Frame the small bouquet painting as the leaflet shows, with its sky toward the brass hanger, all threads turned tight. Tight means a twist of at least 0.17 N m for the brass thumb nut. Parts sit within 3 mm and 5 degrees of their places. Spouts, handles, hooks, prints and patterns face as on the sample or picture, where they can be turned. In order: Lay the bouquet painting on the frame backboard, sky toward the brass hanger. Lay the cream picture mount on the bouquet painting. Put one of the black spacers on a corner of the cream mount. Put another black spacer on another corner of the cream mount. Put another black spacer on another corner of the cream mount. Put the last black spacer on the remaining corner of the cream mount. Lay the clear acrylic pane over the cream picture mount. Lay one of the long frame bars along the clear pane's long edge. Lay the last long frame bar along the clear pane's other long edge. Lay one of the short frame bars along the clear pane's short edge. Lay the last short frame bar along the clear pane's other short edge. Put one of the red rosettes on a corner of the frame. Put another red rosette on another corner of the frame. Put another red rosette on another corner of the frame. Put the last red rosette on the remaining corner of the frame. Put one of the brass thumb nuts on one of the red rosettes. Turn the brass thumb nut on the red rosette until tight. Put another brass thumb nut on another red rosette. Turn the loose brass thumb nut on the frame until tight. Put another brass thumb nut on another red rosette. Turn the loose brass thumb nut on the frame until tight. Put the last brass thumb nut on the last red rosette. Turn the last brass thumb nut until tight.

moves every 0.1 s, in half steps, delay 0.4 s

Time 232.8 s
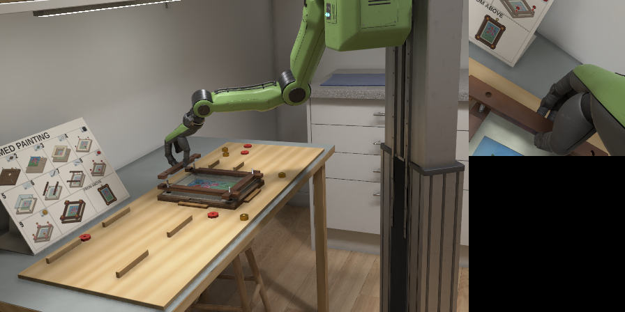C517 R445634675502600497412503547019t513527624i524561625m506562625r490543556e539577673

R500514500500500498500
R500514500
hold
R500502500500500500500
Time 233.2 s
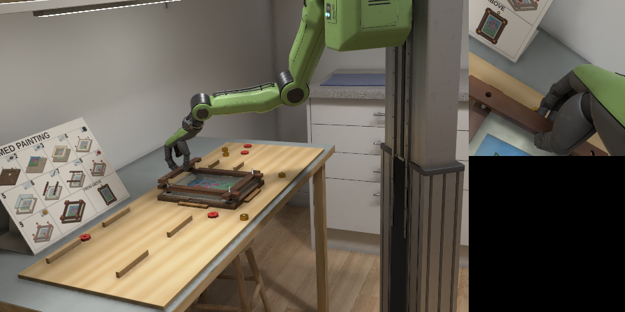C517 R444637675504600496412505547019t513527624i524561625m506562625r490543556e538577672

hold
hold
R498508500500500496500
R496516500500500492500
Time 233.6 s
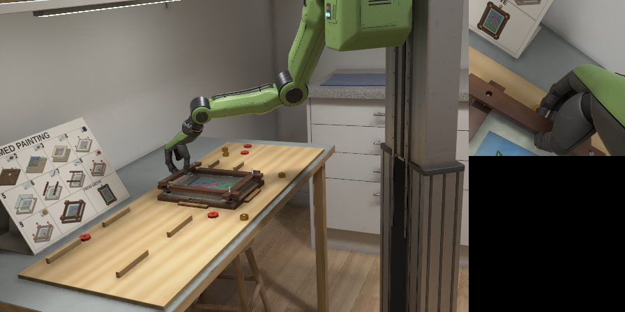C517 R444639675505600496412506547019t513527624i524561625m506562625r490543556e537577671

R496520500500500492500
R498518500
R500512500500500498500
hold
hold
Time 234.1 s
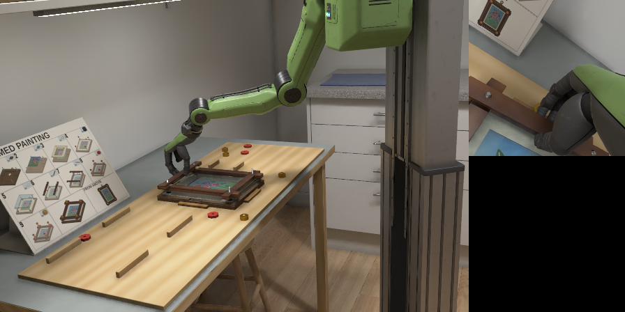C517 R444641675508600496412509547019t513527624i524560625m506561625r490543556e534577669

Rt502512497i499495499m500495498
Rt501504499i499498499m500498499
Rt500499500i500501500m500501500
Rt500498500i500502500m500502500
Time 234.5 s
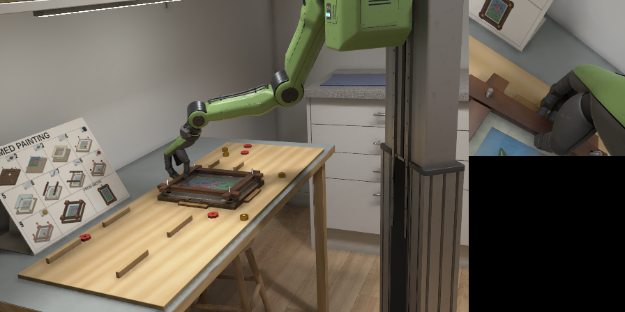C517 R444643675510599496413511547019t513527624i524560625m506561625r490543556e534576669

Rt500497500i500504500m500504500
Rt500497500i500505500m500505501
Rt501493500i500510500m500512501r500498504
Rt501497500m500509501r500499505
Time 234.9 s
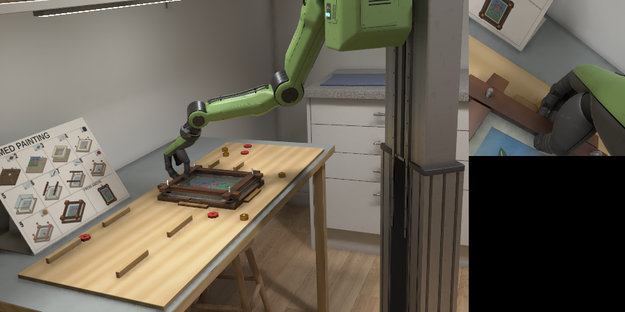C517 R444643675510599496413511547022t513524625i524562625m506562624r490543556e534576669

Rr500499505
Rt501501500i500503500r500499506
R498494500
R498474500r500499504
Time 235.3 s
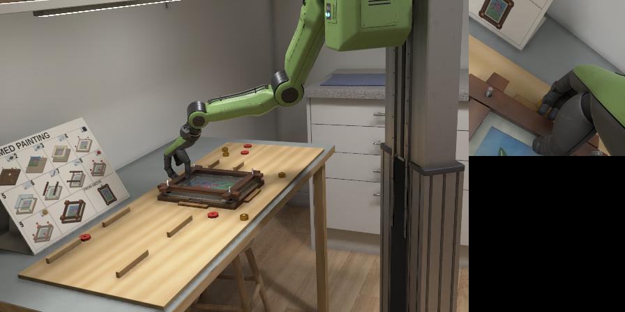C517 R444644675510599496413511547037t514519624i524571625m506572625r490541559e534576669

R500452500502502502500
R502444498502502502500
R502448498502502500500
R500468500
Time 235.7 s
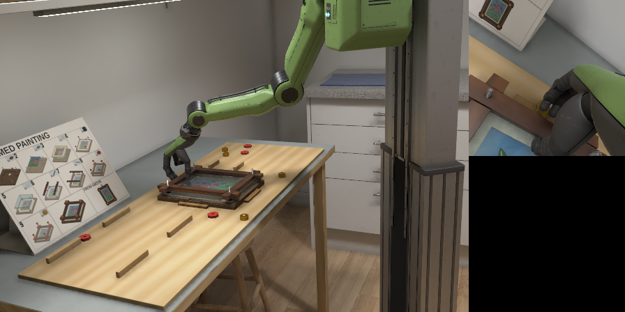C517 R444641675510599496413510548039t515520624i524573625m506573625r490540565e534576669

R500488500500502500500
hold
hold
R502514500500496504500
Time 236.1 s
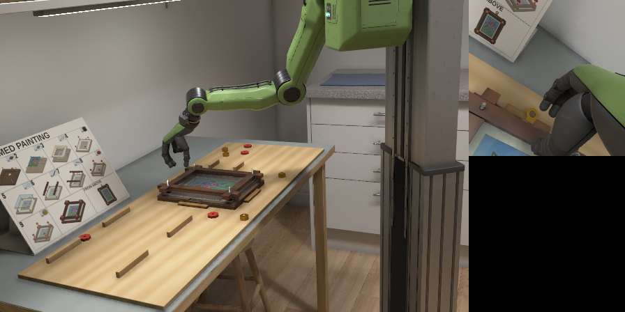C517 R444631675509600498413509549039t515520624i524573625m506573625r490540566e535576672

R504528498500492506500
R504538498500492506500
R504542498500492506500
R502540500498496502500
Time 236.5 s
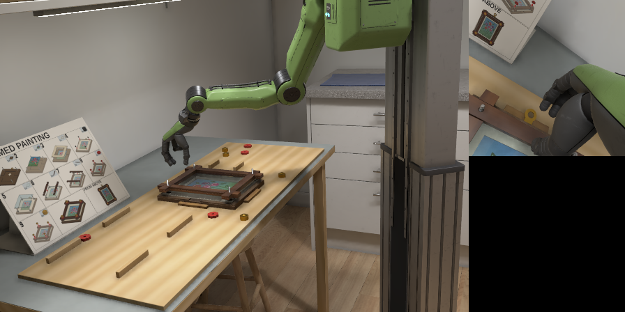C517 R444632675508600497413508549039t515520624i524573625m506573625r490540566e536576672

R500534500
R498518500
hold
hold
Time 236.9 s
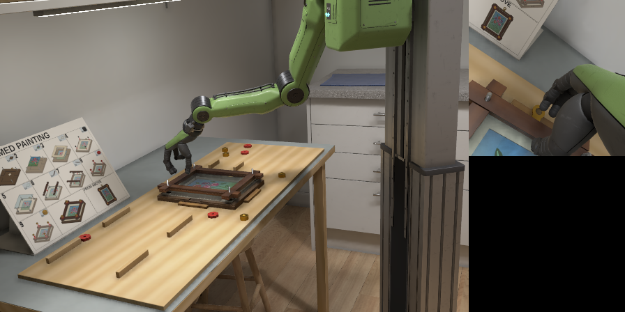C517 R445641675505600497410505544039t515520624i524573625m506573625r490540566e538578671

Rt500505500i500497501m500495500
Ri500496501
Rt500505500i500496500m500495500
Rt500505500i500493500m500495500
Rt500504500i500493500m500495500
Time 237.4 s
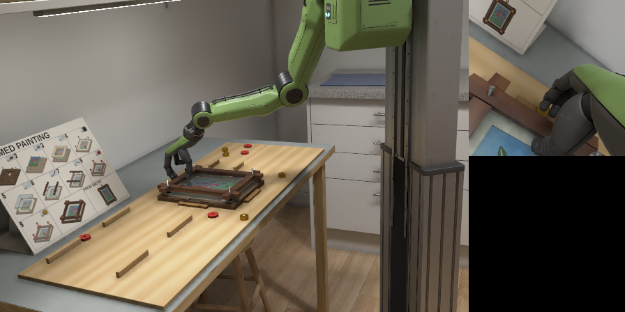C517 R445643675505600497411506544037t515521624i524573625m506573625r490540566e537577670

Rt500505500m500495500
Rt501500500i500493500m500494500
Rt500501499i499498499m500499499
Rt501507498i499496498m500497498r500500499
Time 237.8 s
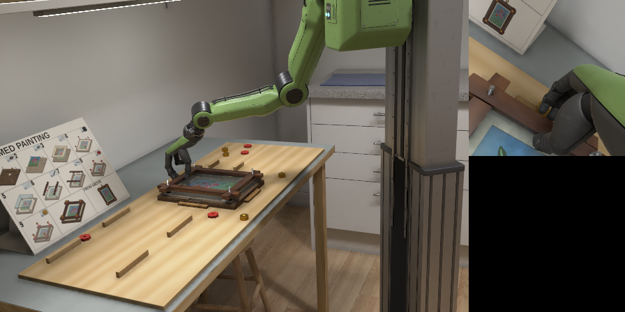C517 R445643675505600497411506544024t515527625i524566626m506566626r490540566e537577670

Rt501515496i499496498m500497498r500500497
Rt501517496i499493498m500494498
Rt501515496r500500497
R500500498r500500497
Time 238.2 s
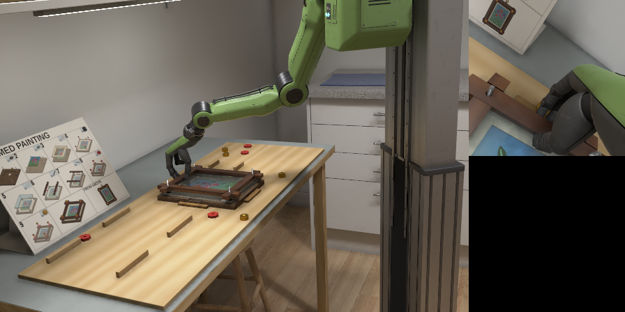C517 R445643675505600497411506544022t515526624i524563625m506563625r490540566e537577670

hold
Rr500500497
Rt501510497i499494498m499495498
Rt500503499i500498499m500498499r500500501
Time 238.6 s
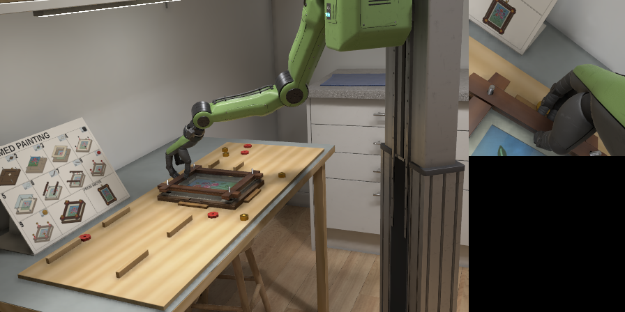C517 R445643675505600497411506544020t515529624i524563625m507563625r490540562e537577670

Rt500499500i500501500m500501500
Rt500498500i500503500m500503500
Rt500497500i500504500m500504500
Rt500496500i500504500m500504500
Rt500494500i500508500m500507500r500500502
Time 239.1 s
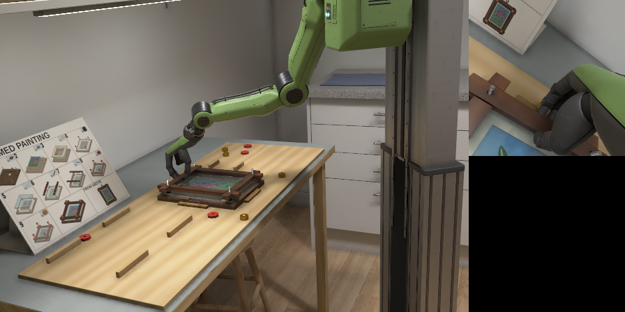C517 R445643675505600497411506544021t515528624i524563625m507563625r490540560e537577670

Rm500506500r500500503
Rr500500504
hold
R500496500
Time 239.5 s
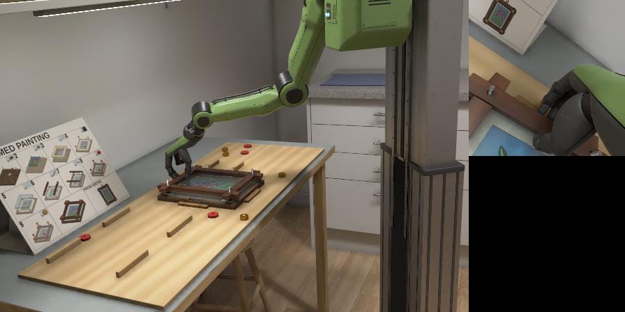C517 R445643675505600497411506544029t515524624i524568625m507568625r490540561e537577670

R500476500502500500500
R502452500
R502442500502502502500
R502446500502504502500
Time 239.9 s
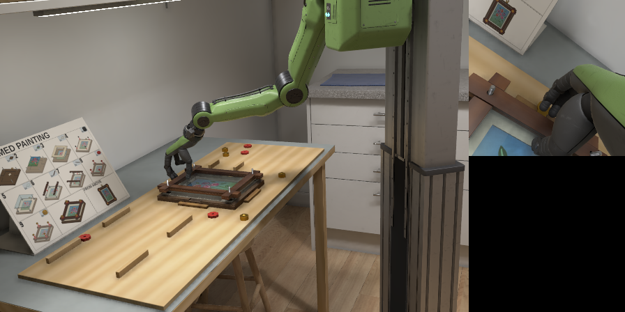C517 R445643674505600497411506544038t515520624i524574625m507573625r490540565e537577670

R500468500502502500500
R498490498
hold
R500500498
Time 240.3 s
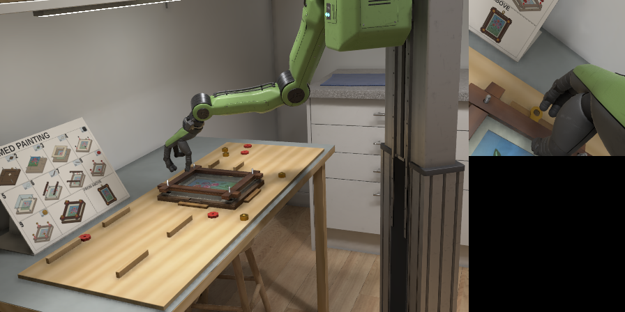C517 R445633675504600498411504545038t515520624i524574625m507573625r490540566e539577673

R500502500
R502516500500498502500
R500532500498496502500
R500544500
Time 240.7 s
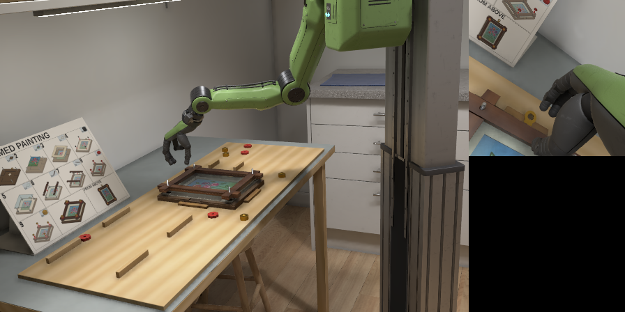C517 R445630675504600499411504546038t515520624i524574625m507573625r490540566e539577673

R500546500498498498500
R500538500
R500526500498500498500
R500514500
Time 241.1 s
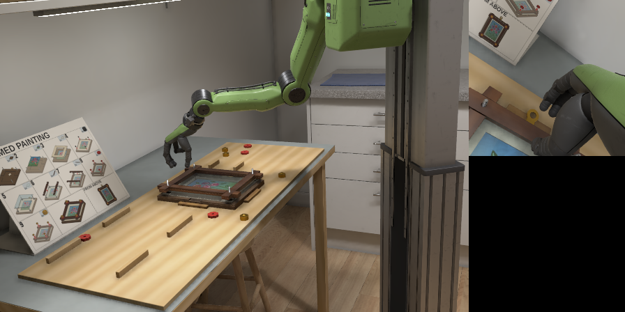C517 R445635675503600498410504544038t515520624i524574625m507573625r490540566e539577672

hold
hold
hold
Rt500505500i500495500m500495500
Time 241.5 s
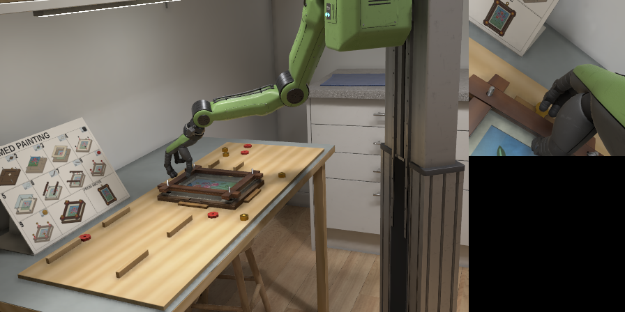C517 R445643675505600497410506544038t515520624i524574625m507573625r490540566e537577670

hold
Ri500495500m500495500
Rt500504500i500495500m500495500
Rt500503500i500495500m500495500
Rt500503500i500495500m500495500
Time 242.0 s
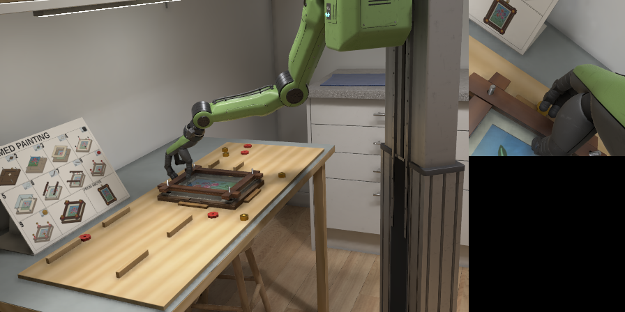C517 R445643675505600497410506544032t515523624i524570625m507570625r490540566e537578670

Rt500504500i500495500m500495500
Rt500499500i500495500m500499500
Rt500503499i499499499m500498499
Rt501509498i499497499m499496498r500500499
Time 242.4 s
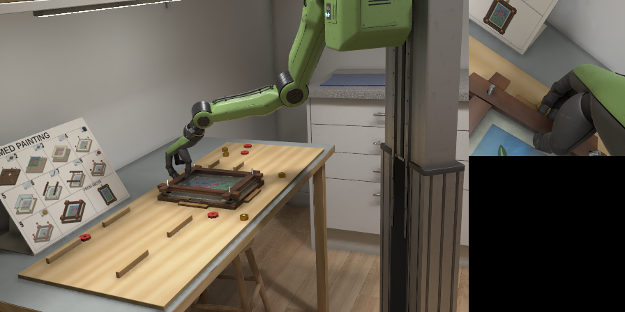C517 R445643675505600497410506544023t515527624i524565625m507564625r490540566e537578670

Rt501515496i499495498m499494497r500500497
Ri499494498
Rt501514497i499493498m500493498r500500497
Rr500500497
hold
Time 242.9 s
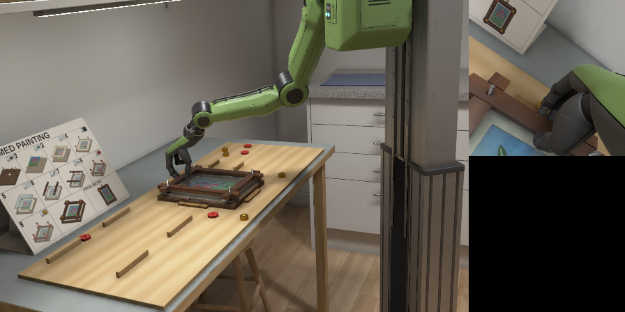C517 R445643675505600497410506544020t515528624i524563625m506563625r490540565e537577670

Rt501514496i499493498m500493497r500500497
hold
Rt501507498i500496499m500496498r500500499
Rt500499500i500499500m499500500r500500501
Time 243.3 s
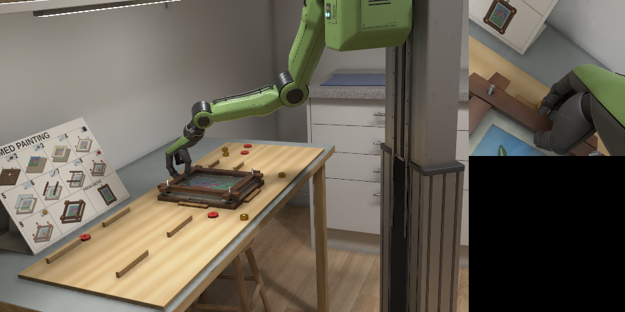C517 R445643675505600497410506544020t515528624i524563625m506563626r490540561e537577670

Rt500499500i500502500m500502500r500500502
Rt500498500i500503500m500503500
Rt500497500i500504500m500504500
Rt500492500i500508500m500509500r500500501
Rt500494500i500507500r500500503
Rt500497500r500500504
Ri500502500
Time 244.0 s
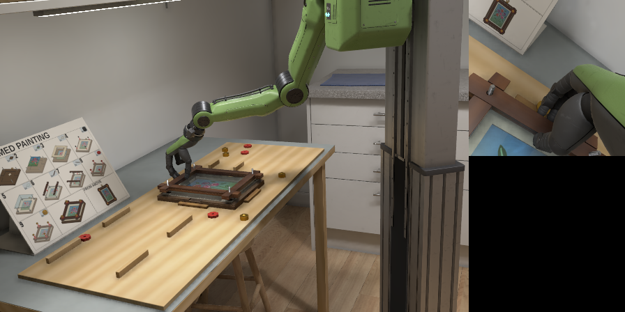C517 R445643675505600497410506544024t515526624i524565625m507565625r490540561e537578670

Rr500500502
R500488500
R500464500502500502500r500500501
R500446500502502502500
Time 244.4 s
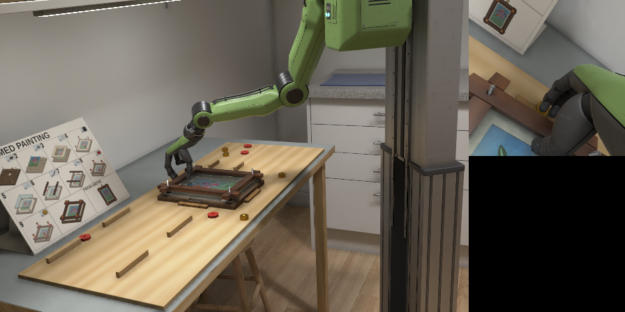C517 R445643675505600497410506544038t515520624i524572625m507573625r490540564e537578670

R500442500502504502500
R500454500502502500500
hold
R500496498
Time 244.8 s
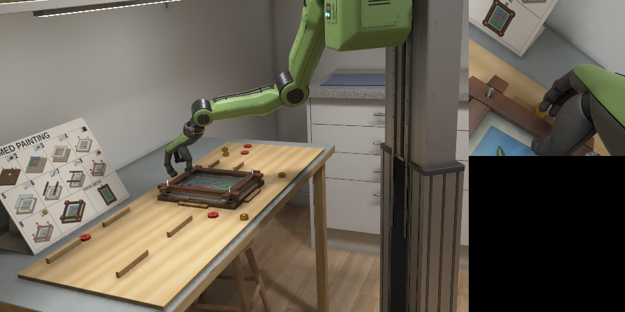C517 R445638675504600498410505544038t515520624i524573625m507574625r490540566e539577672

hold
hold
hold
R500516500500498502500
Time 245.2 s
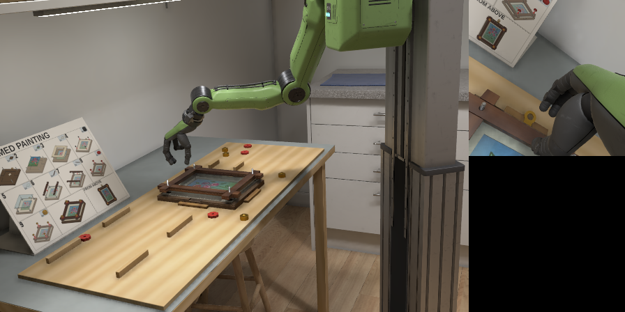C517 R445630675504600499411504546038t515520624i524573625m507574625r490540566e539577673

R500534500498496504500
R502546500498496500500
R502546500498498498500
R500538500498500498500
R498528500498500498500
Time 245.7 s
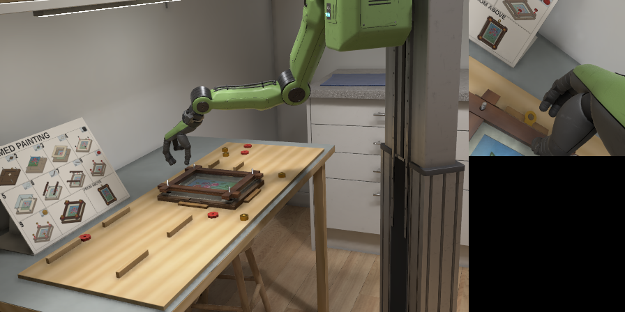C517 R445633675503600499411503545038t515520624i524573625m507574625r490540566e539577673

R498514500
hold
hold
R502500500t500504500i500496500m500496500
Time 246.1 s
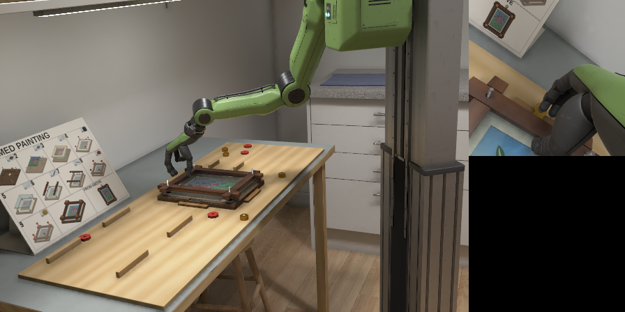C517 R445642675504600497410505544038t515520624i524573625m507574625r490540566e538578671

Rt500505500i500495500m500495500
Rt500505500i500495500m500495500
Rt500504500i500495500m500495500
Rt500504500i500495500m500495500
Rt500504500i500495500m500495500
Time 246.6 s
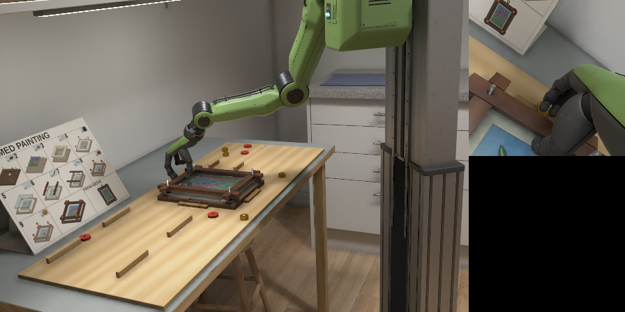C517 R445643674505600497410505544034t515522624i524571625m507572625r490540566e538578670

Rt500505500i500495500m500495500
Rt500499500i500499500m500497500
Rt501506499i499497499m500498499
Rt501512497i499495498m499496498r500500497
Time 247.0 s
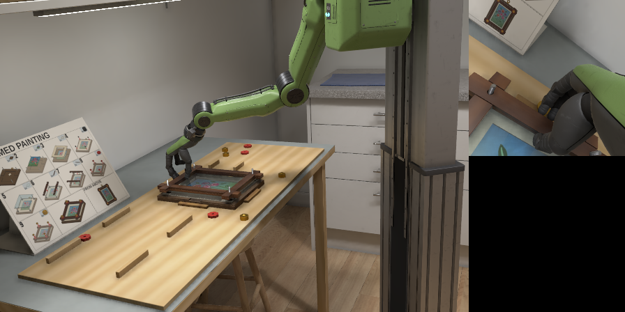C517 R445643675504600497410505544023t515527624i524565626m507565625r490540566e538578670

Rt502516495i499493498m499494497
R500500500r500500497
Rt501515496i499492498m500492497r500500497
hold
Rr500500497
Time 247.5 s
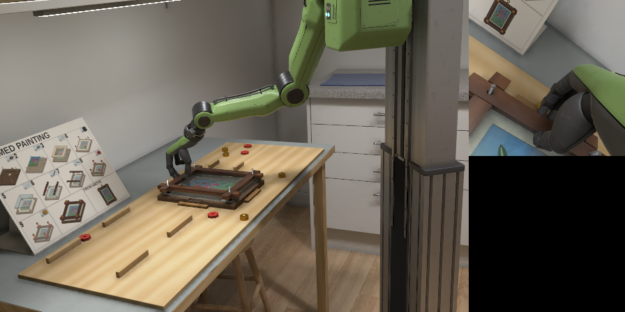C517 R445643675504600497410505544020t515529624i524563625m506563625r490540564e538578670

Rm500496498
Rt501509498i499499500
Rt500494502i498514503m499482483r500500501
Rt500475502i496527502m498480469r500500503
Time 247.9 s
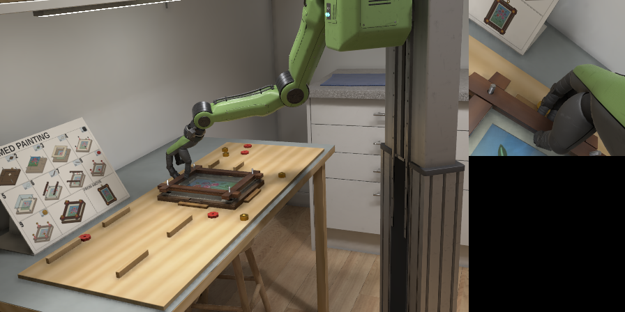C517 R445643675504600497410505544019t515529624i524563626m506563625r490540560e538578670

Rt499467500i494536499m497481456r500500505
Rt500467497i494528497m497484460r500500505
Ri497517496m500488468r500500504
Rt501489497i497508497m501497491
Rt500496499m501500496
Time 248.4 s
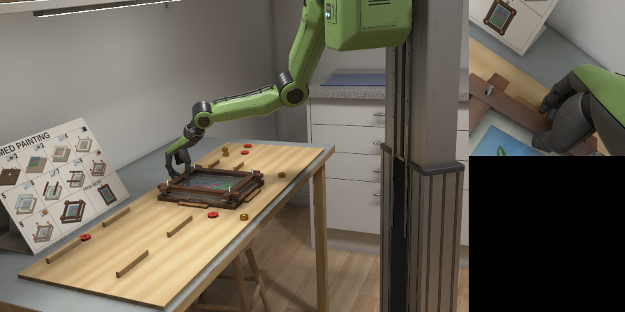C517 R444643675504600497410505543039t515515627i522581629m507557613r490540561e537577670

hold
Rm500501498
R500490500t500512502i499492501
R500470498500502500500i499488501
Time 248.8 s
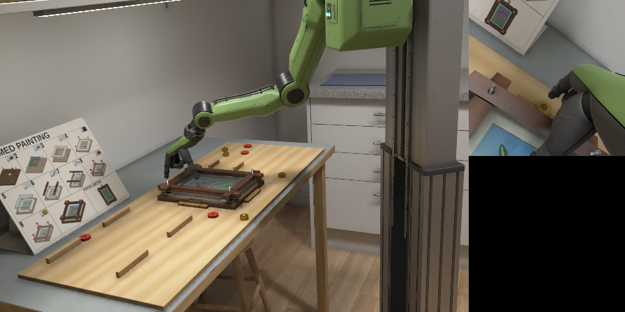C517 R446642674504600497410505544070t515488623i517604624m506543577r490540566e538578670

R498450498502504500500t500512501i500489500
R496434500502504500500t500509497
R496428500502506500500t500509492i500494490
R500426498502506500500t500511486i500489483
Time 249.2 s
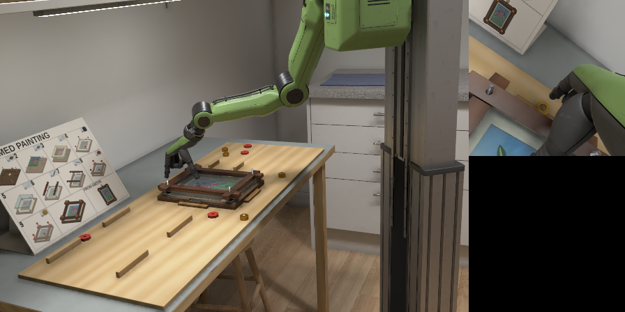C517 R445641675504600497410505544062t515493624i515598626m506544574r490540566e538578671

R504434496502504500500t501510485i501489484
R506450498502504500500t500507493i500497496
R506470500t500505496i500498500m500500499r500500499
R502488500t499500500i500501500m500499500r500501500
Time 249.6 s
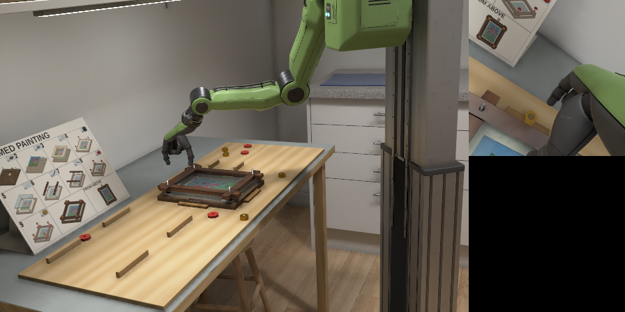C517 R444627675504600498412504548042t515507620i515585621m506544574r490540566e538577674

R500498500500500498500t500502499i501497497m500500499r500500499
Rt500504500i501495497m500500497r500500497
Rt501507499i501493497m500500497r500500497
Rt501500497i500500498m500500501r500500501 B499500501
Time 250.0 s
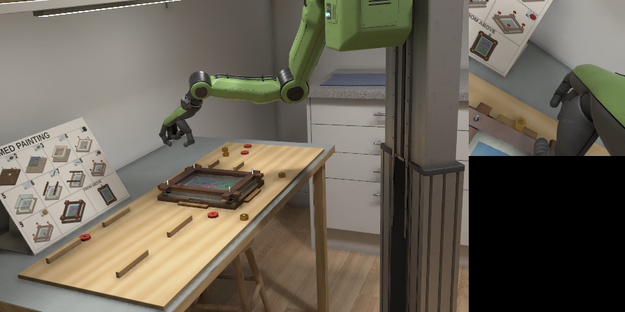C517 R446618674504600500413503550030t516516609i515578612m506544574r490540566e538576675

B491500501
B478500502
Rt500499500 B463500497
B452501492
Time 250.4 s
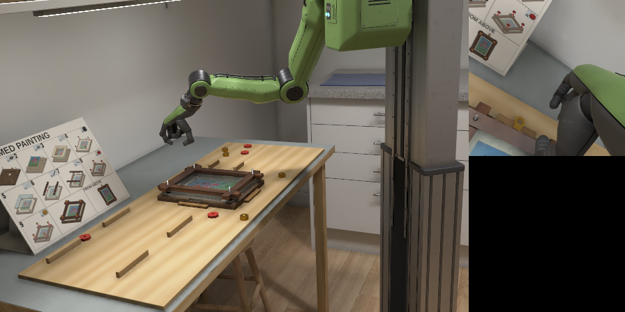C517 R446618674505600500413504550022t516521609i517572608m506543571r490540563e538576675

B444501493
B441502496
B444502497
B451502499
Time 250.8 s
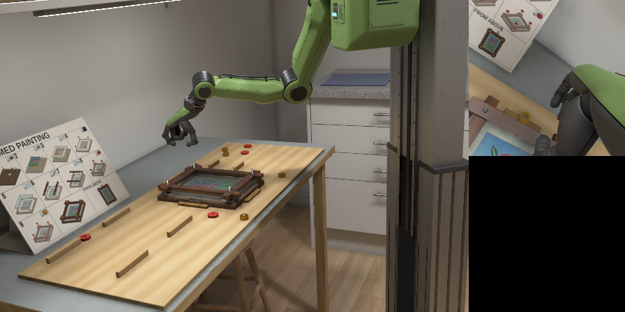C517 R454618672505600500412504547027t516518606i516576607m506544574r490540566e550576677

B462502500
B476502500
hold
hold
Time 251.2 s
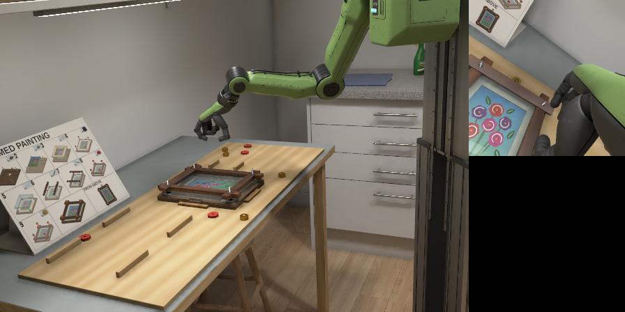C517 R479618678504600500412504547027t516518607i516576607m506544574r490540566e573576681

hold
hold
hold
hold
